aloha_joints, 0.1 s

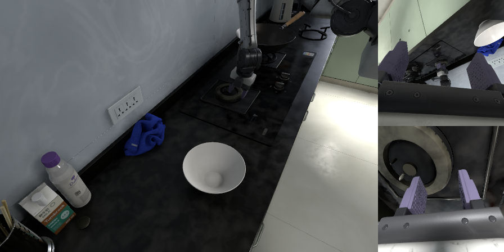R joints 23 117 -87 136 46 -39 49, 112 -537 60, -4 -18 -98, 2 98 -18, 52. L joints 72 22 -62 110 88 -88 121, 450 -16 266, -6 -45 -89, 63 -71 32, 94. Torso joints 328. Base. Camera 901 -256 630, -59 -42 -69, -54 84 -5
[1.256, 0.392, -1.086, 1.917, 1.528, -1.543, 2.110, 1.00, 0.397, 2.045, -1.527, 2.374, 0.803, -0.687, 0.858, 0.55, 0.328, 0.000, 0.000, 0.000]

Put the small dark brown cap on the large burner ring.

[1.258, 0.392, -1.085, 1.915, 1.530, -1.544, 2.109, 1.00, 0.370, 1.992, -1.368, 2.366, 0.894, -0.861, 0.727, 0.55, 0.327, 0.000, 0.000, 0.000]
